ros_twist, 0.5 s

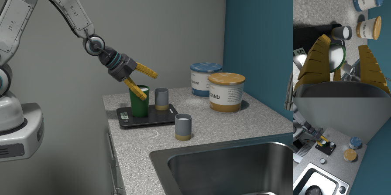R 545 52 116, 70 7 -71, 70 7 71, 81. Camera 330 -1017 477, 19 92 -34, 98 -21 -3

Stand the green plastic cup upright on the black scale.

twist: {linear: {x: 0.000, y: 0.001, z: 0.000}, angular: {x: 0.00, y: 0.00, z: 0.00}}
gripper: {position: 0.095}
